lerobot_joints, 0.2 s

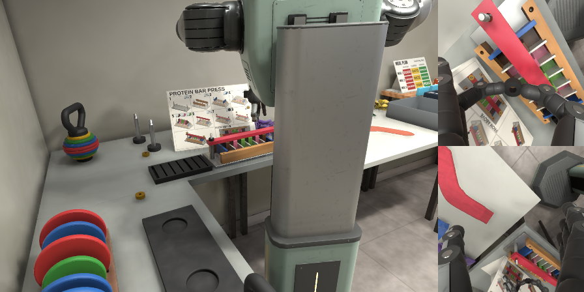R joints 126 58 -128 127 -74 10 -2, 423 -300 260, 1 0 -100, -92 39 0, 126, tips 0 -76 145, 23 74 147, 0 74 147, -23 74 147. L joints 91 13 -106 91 -72 -1 145, 513 16 142, 2 -2 -100, -92 39 -3, 17, tips 0 21 128, 23 -88 141, 0 -14 131, -23 -91 138. Torso joints 902. Base. Camera -701 268 548, 92 -6 -39, -8 -100 -4
{"right_j1.pos": 126.2, "right_j2.pos": 58.0, "right_j3.pos": -128.0, "right_j4.pos": 127.4, "right_j5.pos": -73.7, "right_j6.pos": 10.2, "right_j7.pos": -2.5, "right_grip.pos": 100, "right_thumb_x.pos": 0.0, "right_thumb_y.pos": -76.1, "right_thumb_z.pos": 145.1, "right_index_x.pos": 23.0, "right_index_y.pos": 74.3, "right_index_z.pos": 146.8, "right_middle_x.pos": 0.0, "right_middle_y.pos": 74.4, "right_middle_z.pos": 146.9, "right_ring_x.pos": -23.0, "right_ring_y.pos": 73.8, "right_ring_z.pos": 146.9, "left_j1.pos": 90.6, "left_j2.pos": 12.6, "left_j3.pos": -106.2, "left_j4.pos": 91.0, "left_j5.pos": -72.3, "left_j6.pos": -1.0, "left_j7.pos": 145.4, "left_grip.pos": 14, "left_thumb_x.pos": 0.0, "left_thumb_y.pos": 20.7, "left_thumb_z.pos": 128.2, "left_index_x.pos": 23.0, "left_index_y.pos": -87.6, "left_index_z.pos": 140.9, "left_middle_x.pos": 0.0, "left_middle_y.pos": -14.3, "left_middle_z.pos": 130.8, "left_ring_x.pos": -23.0, "left_ring_y.pos": -91.4, "left_ring_z.pos": 138.4, "t1.pos": 902.0, "forward.pos": 0.0, "left.pos": 0.0, "turn_left.pos": 0.0}

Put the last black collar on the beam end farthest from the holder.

{"right_j1.pos": 125.6, "right_j2.pos": 57.9, "right_j3.pos": -128.2, "right_j4.pos": 127.3, "right_j5.pos": -73.3, "right_j6.pos": 9.7, "right_j7.pos": -2.5, "right_grip.pos": 100, "right_thumb_x.pos": 0.0, "right_thumb_y.pos": -75.3, "right_thumb_z.pos": 145.3, "right_index_x.pos": 23.0, "right_index_y.pos": 73.7, "right_index_z.pos": 147.1, "right_middle_x.pos": 0.0, "right_middle_y.pos": 73.5, "right_middle_z.pos": 147.0, "right_ring_x.pos": -23.0, "right_ring_y.pos": 73.5, "right_ring_z.pos": 147.1, "left_j1.pos": 90.5, "left_j2.pos": 4.5, "left_j3.pos": -106.0, "left_j4.pos": 83.8, "left_j5.pos": -72.5, "left_j6.pos": 0.3, "left_j7.pos": 148.5, "left_grip.pos": 2, "left_thumb_x.pos": 0.0, "left_thumb_y.pos": 17.3, "left_thumb_z.pos": 126.8, "left_index_x.pos": 23.0, "left_index_y.pos": -91.2, "left_index_z.pos": 138.3, "left_middle_x.pos": 0.0, "left_middle_y.pos": -9.8, "left_middle_z.pos": 128.7, "left_ring_x.pos": -23.0, "left_ring_y.pos": -90.3, "left_ring_z.pos": 139.1, "t1.pos": 905.8, "forward.pos": 0.1, "left.pos": 0.1, "turn_left.pos": 0.0}
